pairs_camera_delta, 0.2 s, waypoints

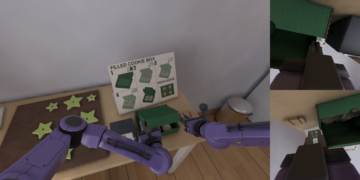R 249 146 659, -20 -7 98, -97 17 -19, 20. L 40 167 653, -25 -43 87, -96 21 -17, 6. Base. Head 5 45. Camera 668, 0 -71 -71

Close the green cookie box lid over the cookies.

R: position x=+1 y=-42 z=-15 rotation rx=-16.0 ry=+1.8 rz=-7.4 grip=+16 | L: position x=-1 y=-1 z=+1 rotation rx=-0.2 ry=-0.2 rz=-0.2 grip=-1 | base forward=-1 left=+0 turn_left=+0.0 | head pan=+0.2 tilt=+0.0
